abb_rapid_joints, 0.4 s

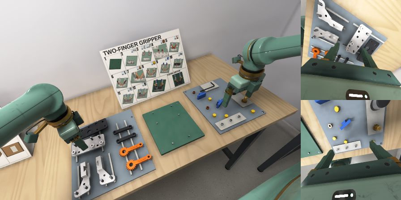R joints 123 60 -115 123 126 -95 90, 418 -266 101, 0 1 -100, -2 -100 -1, 110. L joints -50 126 51 95 133 -90 -16, 515 354 110, 0 1 -100, 97 26 0, 68. Torso joints 284. Base. Camera 161 178 556, 67 -20 -72, -39 -92 -10
T_ROB_R: MoveAbsJ [122.7,60.1,-114.9,123.1,125.8,-95.4,89.6], vmax, fine, tool0;
T_ROB_R: g_MoveTo 110.0;
T_ROB_L: MoveAbsJ [-49.9,126.0,50.6,94.9,132.9,-89.8,-15.6], vmax, fine, tool0;
T_ROB_L: g_MoveTo 67.9;
Set_torso [284.4];
Set_base [0.0,0.0,0.0];

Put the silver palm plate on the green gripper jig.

T_ROB_R: MoveAbsJ [122.4,60.0,-115.0,122.9,125.6,-95.2,89.5], vmax, fine, tool0;
T_ROB_L: MoveAbsJ [-57.9,130.8,48.7,86.8,128.7,-79.1,-41.3], vmax, fine, tool0;
Set_torso [286.0];
Set_base [0.0,0.2,0.0];
